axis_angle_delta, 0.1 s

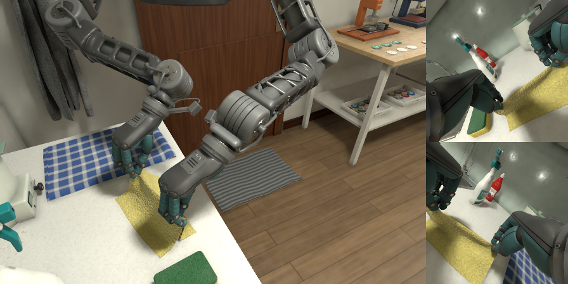R 564 75 980, 22 -12 -97, 86 -44 25, 0, tips 15 39 125, 21 53 126, 3 49 126, -13 47 122. L 643 214 980, 21 -15 -97, -79 56 -25, 0, tips 16 -39 125, 22 -53 126, 4 -52 125, -13 -47 122. Base. Camera 937 403 1407, -75 -27 -61, -31 95 -4

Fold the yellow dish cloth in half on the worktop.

right position: -2.5 1.5 -2.1; rotation: -0.48 -0.88 -0.01 4.6; gripper: 0.0; thumb: 0.0 1.3 -0.5; index: -0.1 -0.8 -0.3; middle: 0.1 -0.4 -0.2; ring: 0.0 0.0 0.0
left position: -2.5 1.5 -2.1; rotation: -0.58 -0.81 0.01 4.5; gripper: 0.0; thumb: 0.1 -1.6 -0.6; index: -0.2 1.1 -0.4; middle: 0.0 0.3 -0.2; ring: 0.0 0.0 0.0
base: 0.0 0.0 0.0
